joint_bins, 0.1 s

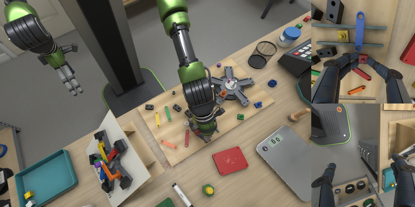R joints 0 -43 129 0 -109 0, 191 -221 164, 29 0 -96, 96 0 29, 126, tips 0 -75 146, 12 74 147, -12 74 147. L joints -14 18 51 -14 -31 -159, 585 104 29, -3 0 -100, 100 -5 -3, 17, tips 0 17 145, 12 -18 147, -12 -17 147. Torso joints 769. Base. Camera 685 -86 697, -40 15 -90, 50 86 -8

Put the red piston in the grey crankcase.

128 128 128 128 128 128 255 128 128 128 128 128 128 128 128 128 127 125 137 125 121 130 4 128 128 128 128 128 128 128 128 128 128 128 128 128
